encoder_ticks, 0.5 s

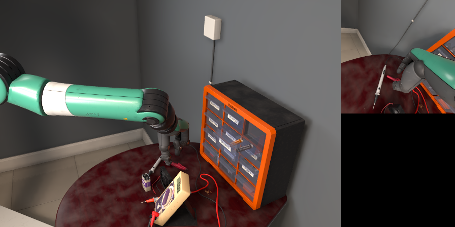R joints -18 30 57 33 -70 -67, 662 312 42, 0 0 -100, 21 98 0, 18, tips 21 30 154, 23 83 155, 9 54 92. Camera 926 -356 610, -33 80 -50, 93 38 0
1844,2389,2699,2429,1248,1286,18,21,30,154,23,83,155,9,54,92

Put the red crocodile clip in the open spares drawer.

1844,2390,2674,2434,1268,1272,7,21,37,153,23,79,155,9,54,93
